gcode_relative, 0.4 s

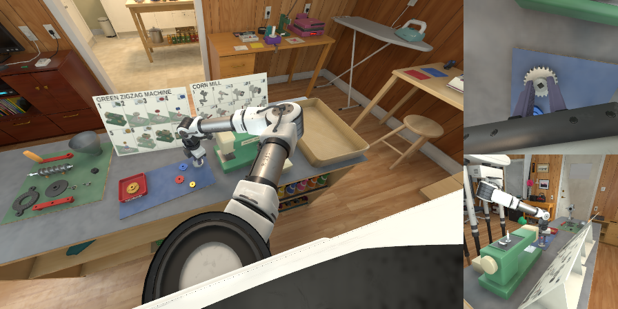R 712 17 31, 0 1 -100, -87 -49 -1, 21. Base. Camera 241 -21 671, 57 -17 -80, -29 -96 0

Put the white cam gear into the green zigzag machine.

G91 G1 X0.2 Y0.1 Z63.8 A0.0 B0.0 C0.0 S0.3
